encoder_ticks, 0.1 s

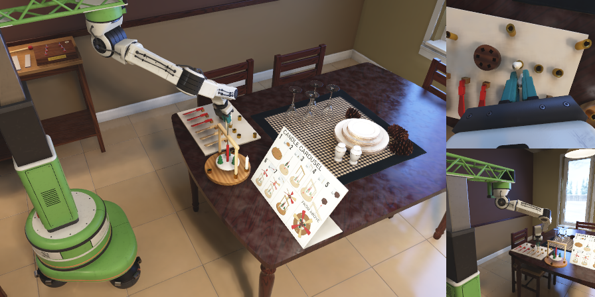R joints 56 75 -123 81 -109 37 19, 832 -87 73, 32 11 -94, 32 -95 0, 12. Torso joints 554. Base. Camera 30 -1498 1264, 37 67 -65, 88 -48 0
2687,2904,650,2968,804,2471,2266,12,554,0,0,2048

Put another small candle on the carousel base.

2700,2936,665,3016,789,2501,2332,0,554,0,0,2048
